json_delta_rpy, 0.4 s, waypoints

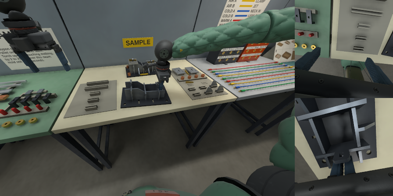R 595 -161 43, 0 0 -100, 100 -3 0, 5. L 572 312 213, 0 0 -100, -4 -100 0, 110. Camera 142 -12 389, 73 -12 -67, -16 -99 0

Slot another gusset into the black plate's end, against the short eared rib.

{"right": {"position": {"x": 0.0, "y": 0.0, "z": -2.0}, "rotation": {"roll": 0.0, "pitch": -0.1, "yaw": 0.8}, "grip": 0.15}, "left": {"position": {"x": -0.3, "y": 0.1, "z": 0.3}, "rotation": {"roll": 0.4, "pitch": 0.0, "yaw": 0.2}}}
